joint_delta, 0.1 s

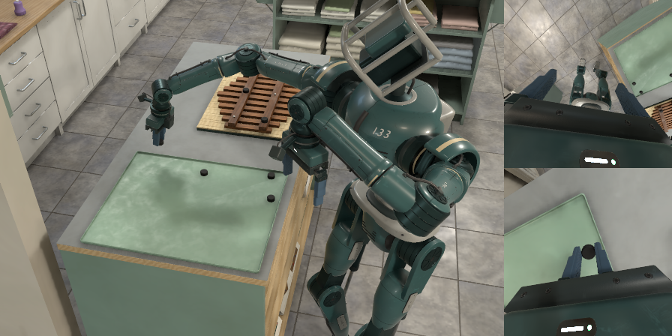R joints 90 72 -111 56 95 -64 39, 455 -655 102, 10 -15 -98, -81 -59 0, 25. L joints 116 31 -76 94 -64 114 -108, 399 123 446, 0 0 -100, 0 -100 0, 110. Torso joints 484. Base. Camera 982 926 1297, -38 -68 -63, -86 50 -1

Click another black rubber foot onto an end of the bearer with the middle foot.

R500499500500500500500475 L500500500500500500499500 B497498499
